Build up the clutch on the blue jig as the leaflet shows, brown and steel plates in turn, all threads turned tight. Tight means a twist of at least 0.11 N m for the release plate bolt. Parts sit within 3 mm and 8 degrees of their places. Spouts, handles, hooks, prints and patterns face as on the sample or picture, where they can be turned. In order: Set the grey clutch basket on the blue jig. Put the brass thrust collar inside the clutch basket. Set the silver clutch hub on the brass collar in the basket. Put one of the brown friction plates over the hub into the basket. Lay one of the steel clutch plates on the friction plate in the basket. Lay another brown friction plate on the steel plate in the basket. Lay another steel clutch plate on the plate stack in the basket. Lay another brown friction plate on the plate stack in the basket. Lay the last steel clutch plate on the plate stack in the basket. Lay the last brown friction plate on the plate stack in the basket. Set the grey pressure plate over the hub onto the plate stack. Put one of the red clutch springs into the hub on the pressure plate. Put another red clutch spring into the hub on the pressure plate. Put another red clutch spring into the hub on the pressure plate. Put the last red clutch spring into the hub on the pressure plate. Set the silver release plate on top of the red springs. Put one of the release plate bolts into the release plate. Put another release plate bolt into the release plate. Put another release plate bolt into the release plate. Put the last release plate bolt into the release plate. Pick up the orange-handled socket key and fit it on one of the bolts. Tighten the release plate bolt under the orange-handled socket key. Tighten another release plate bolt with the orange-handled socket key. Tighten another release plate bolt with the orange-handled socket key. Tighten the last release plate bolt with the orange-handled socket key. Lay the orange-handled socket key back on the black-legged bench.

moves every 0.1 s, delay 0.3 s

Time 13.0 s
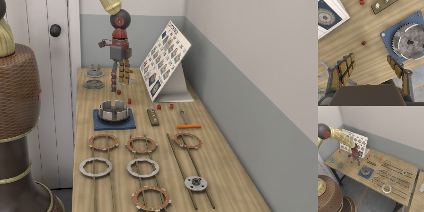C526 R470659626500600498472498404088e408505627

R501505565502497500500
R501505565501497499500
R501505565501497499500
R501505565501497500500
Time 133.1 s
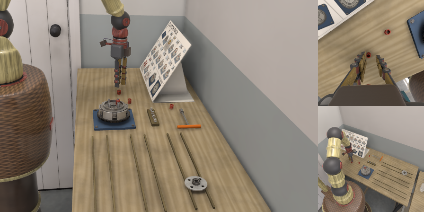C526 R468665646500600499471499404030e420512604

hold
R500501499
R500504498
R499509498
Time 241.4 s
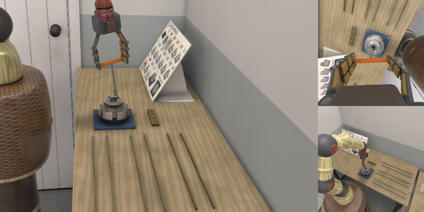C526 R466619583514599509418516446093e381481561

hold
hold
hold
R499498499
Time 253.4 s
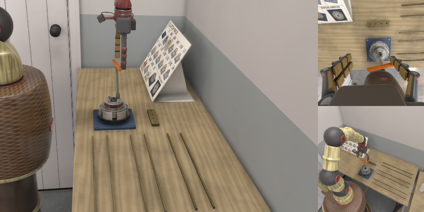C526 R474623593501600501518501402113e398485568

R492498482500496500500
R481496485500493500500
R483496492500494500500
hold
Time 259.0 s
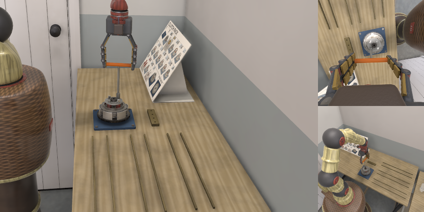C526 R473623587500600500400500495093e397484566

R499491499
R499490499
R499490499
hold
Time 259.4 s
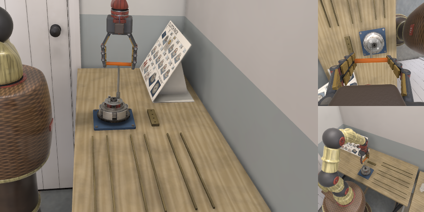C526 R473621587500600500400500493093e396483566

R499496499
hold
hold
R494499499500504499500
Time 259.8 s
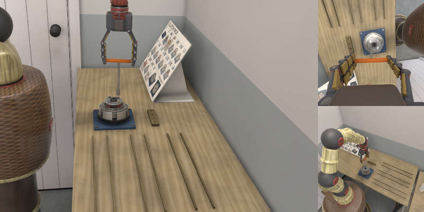C526 R473619587501600500400501493093e394483565

R488499499499510497500
R481499500498516494500
R477498500498520492500
R475499500499521492500
R476499500500521493500
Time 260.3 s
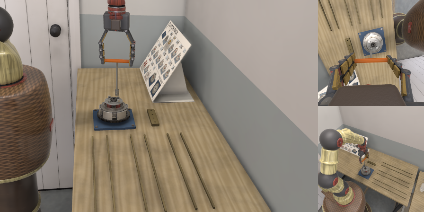C526 R469619587505600498400505506093e389482565

R480500500501518494500
R486499500501513495500
R492499499500507498500
R497498499
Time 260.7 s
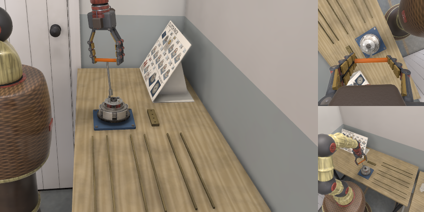C526 R459620588515599494407516534093e378481562

R499498499500501500500
hold
hold
R499498499
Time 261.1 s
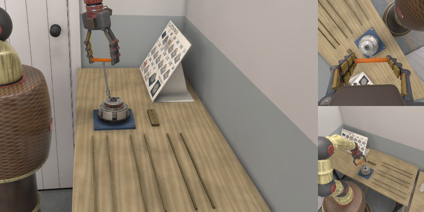C526 R458620588516598493410518540093e376481562

hold
R500500499
R499502499
R499503499
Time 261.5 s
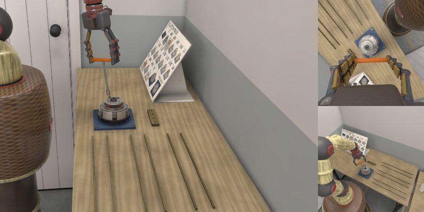C526 R458620588517598493410518540093e375481561

R499502499
R499501500
R500501501
R500501502
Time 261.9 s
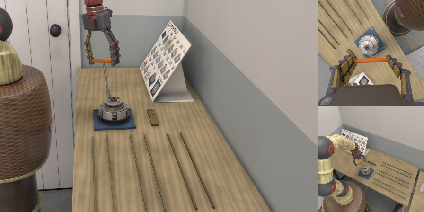C526 R458621588517598493410518540093e376481562

R501501503
R501501501
R502500498
R502500495
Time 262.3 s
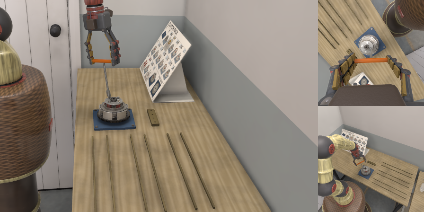C526 R458621589516598492410518540093e378481563

R503501494501502499500
R505499493502501502500
R509499492502498506500
R510498493502496507500
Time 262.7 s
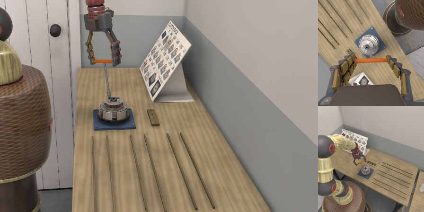C526 R459621589515599494410517541093e378481563

R506498496501497504500
hold
hold
hold
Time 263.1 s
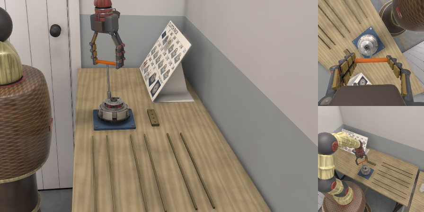C526 R462622587506600498408506539093e385482564

R502499498501501502500
R505500497502502505500
R505501497
R502501498501501502500
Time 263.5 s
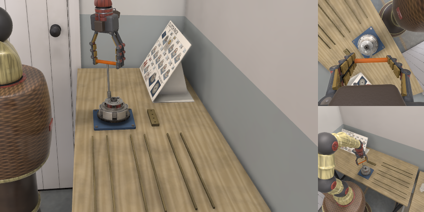C526 R462621587506600499408506539093e385482564

hold
hold
R499499499500500500520
hold
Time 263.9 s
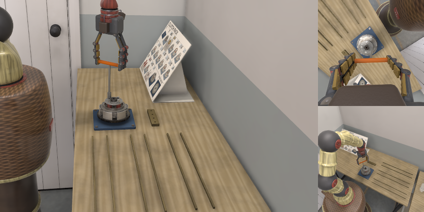C526 R464622586501600500409501540093e389482564

hold
hold
hold
R498499498
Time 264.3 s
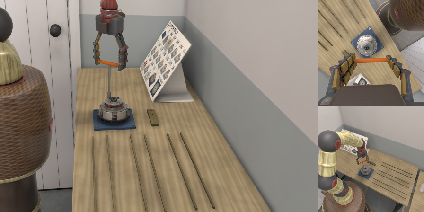C526 R464622586501600500409501540093e389482564

hold
hold
R501499501
R507499510
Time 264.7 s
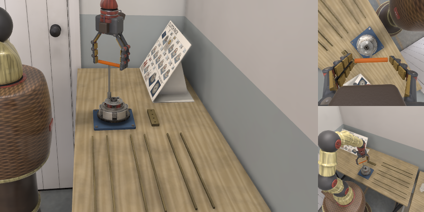C526 R464622586501600500409501540113e389482564

R516499520500499501500
R531499523500491501500
R544499517500483500500
R546499503501479500500
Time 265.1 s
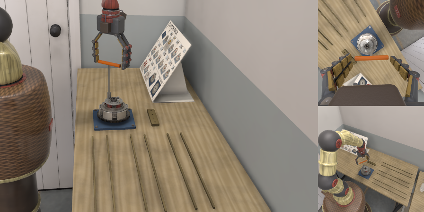C526 R467622590500600500408500540113e393483566

R540498489501478499500
R527498479501478499500
R513497476501479499500
R496498474500480499500
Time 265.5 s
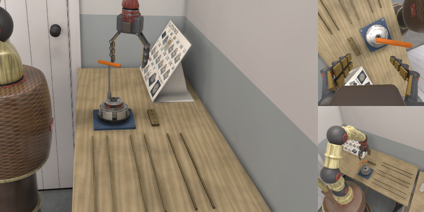C526 R485623592499600500401499514113e407487569

R482498476500480499500
R468498485500480499500
R460498498500480499500
R459499517499480500500
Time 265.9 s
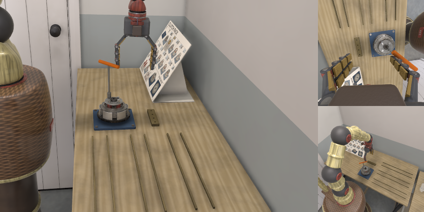C526 R486623583500600501401500484113e406487566

R465499532499480501500
R480499543500480501500
R495499546501480501500
R511499540501481501500
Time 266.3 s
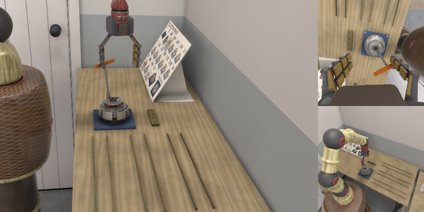C526 R470622589501600500410500456113e395484566

R521499530501482500500
R517498516501488500500
hold
hold
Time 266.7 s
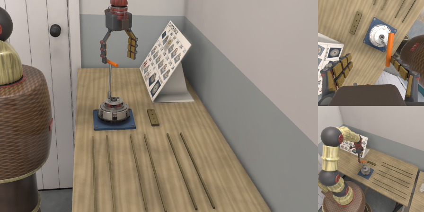C526 R473623605500600499426500432113e400486573

hold
hold
R500499500
R501499501
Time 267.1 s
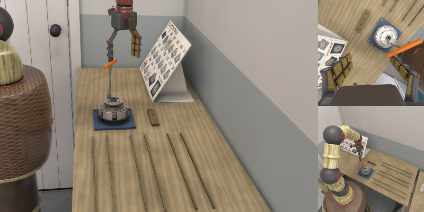C526 R475622606500600500429500429113e401486573

hold
hold
hold
R511499494500492500500
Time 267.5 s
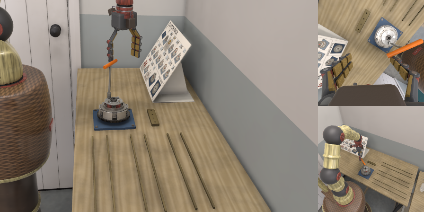C526 R475623607500600500429500430113e402486574

R521499489500484500500
R518499478500480500500
R504499469500480500500
R483498467501480499500
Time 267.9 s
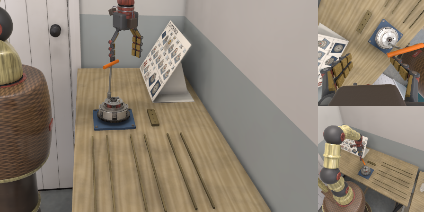C526 R480623605500600500437500422113e405487574

R466497472500480499500
R454498485500480499500
R451499500499480500500
R456499518499480501500
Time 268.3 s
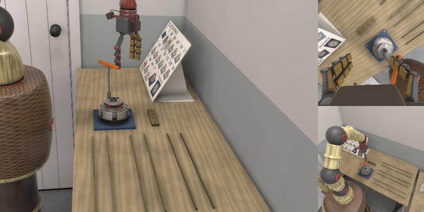C526 R475623593500600501462501407113e399485568

R466499530499480501500
R482499536500481501500
R497499535501481501500
R514499526501480501500
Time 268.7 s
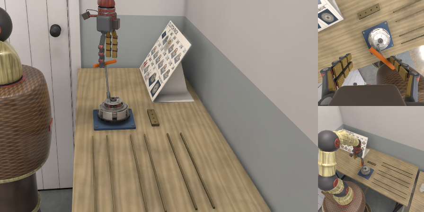C526 R457623600501600500491500400113e387482567

R524499512501480501500
R526498493501481500500
R521498477501481500500
R507498462501480499500
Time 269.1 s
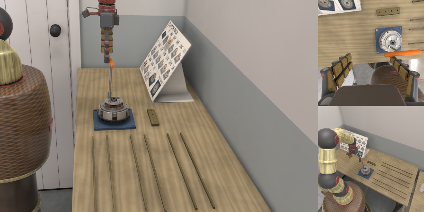C526 R462623610500600499519499402113e393484572

R493498456500480499500
R475498459500480499500
R462498468499480499500
R454499483499480500500
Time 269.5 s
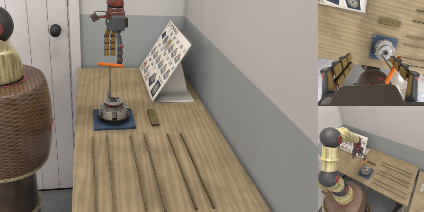C526 R466623597500600501546501411113e393483568

R454499499499480500500
R464499515499480500500
R476499524500480501500
R495499527500480501500
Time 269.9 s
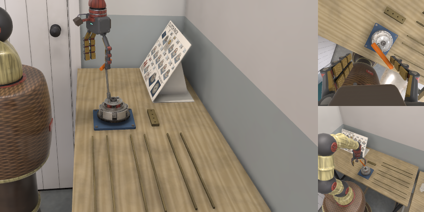C526 R448623590501600500570500428113e378481562

R512499523500480501500
R526499511501480501500
R532498496501480501500
R530498476501481500500
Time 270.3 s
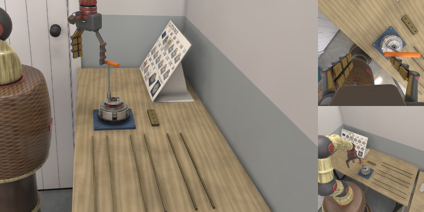C526 R445623601501600499587499451113e380481565

R523498462501481499500
R507498452500480499500
R492498450500480499500
R476499458499480499500
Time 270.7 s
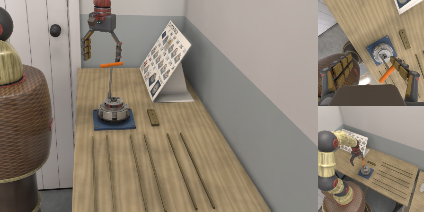C526 R458623593499600501598501478113e386482565

R466499469499480499500
R463499487499480499500
R466499503499480500500
R479499518499480500500
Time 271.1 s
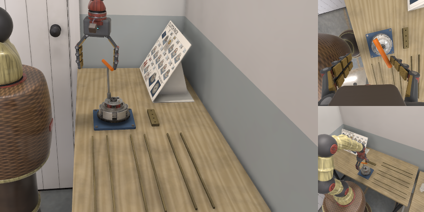C526 R450623577500600501600500507113e377481560

R495499526500480500500
R514499525500481501500
R529499518500481501500
R540499503501480500500
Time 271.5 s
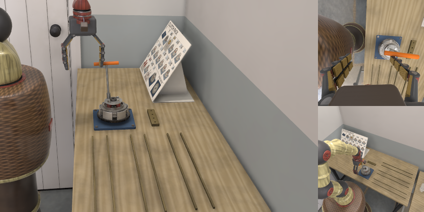C526 R441623583501600500593499536113e371480559

R540499491501481500500
R522498494501488499500
R504498505
R500498513500500499500
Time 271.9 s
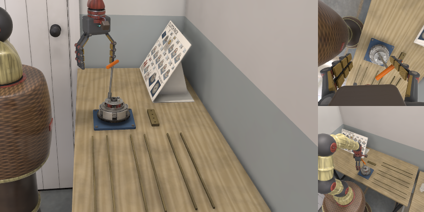C526 R456624585499600500580501560113e384482563

R508498513
R517498502500497500500
R519498490501493500500
R512498488
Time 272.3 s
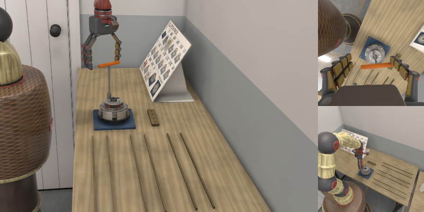C526 R459623589500600500577500563113e387482565

R503498494500498499500
hold
hold
hold
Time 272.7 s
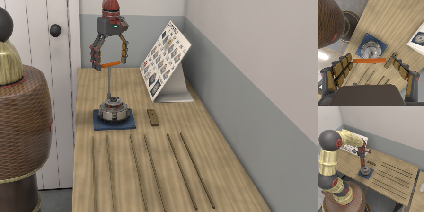C526 R465623586500600500573500568113e390483565

hold
R499499497
hold
hold
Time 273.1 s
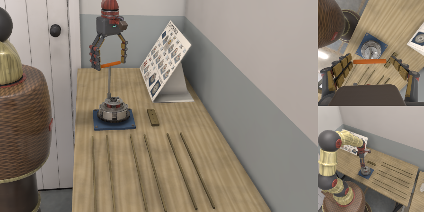C526 R464623587500600500573500568113e390483565

R499498499
hold
hold
hold
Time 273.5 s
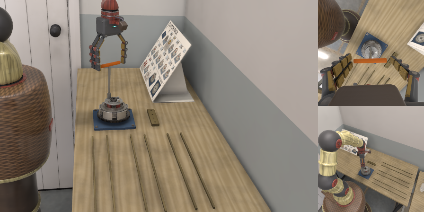C526 R464623586500600500573500568113e390483565

hold
hold
hold
R498498498500501500489
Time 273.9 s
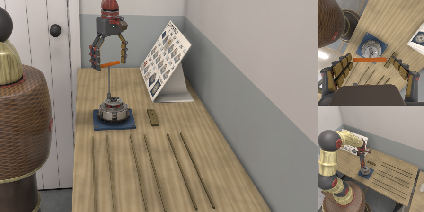C526 R464623586500600500573500568113e390483565

R498499498500502500471
R498499498
hold
hold
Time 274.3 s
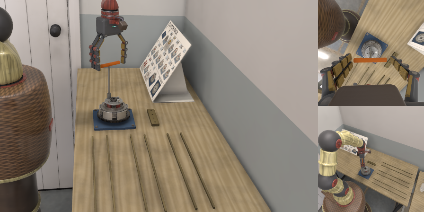C526 R464623586500600500574500567113e390483565

hold
hold
hold
hold
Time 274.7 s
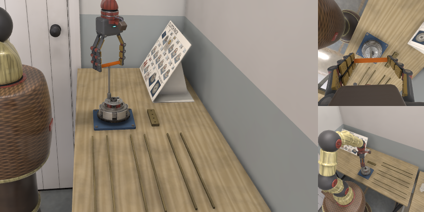C526 R464623586500600500574500567093e390483565

hold
hold
hold
hold
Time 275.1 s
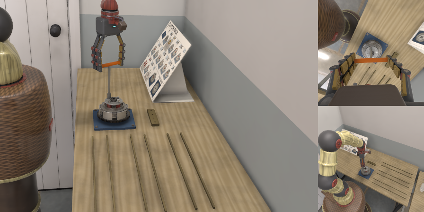C526 R464623586500600500574500567093e390483565

hold
hold
R498498499
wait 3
R499499499501520500500
R499499499501540500500
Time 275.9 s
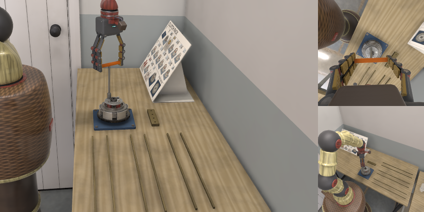C526 R464623586501600500574500567093e389483565

R499498499500550501500
R499498499500550501500
R499499499500550501500
R498499498501549500500
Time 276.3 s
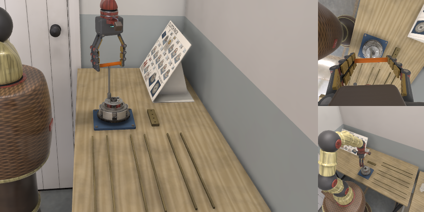C526 R464623586501600500593499536093e390483565

R498499498501549500500
R499499499501550500500
R499499499500550501500
R499499499500547501500
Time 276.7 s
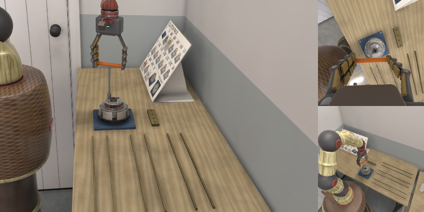C526 R464623586501600500594499466093e389482564

R499499499501530500500
R499499498501513500500
hold
R499499499
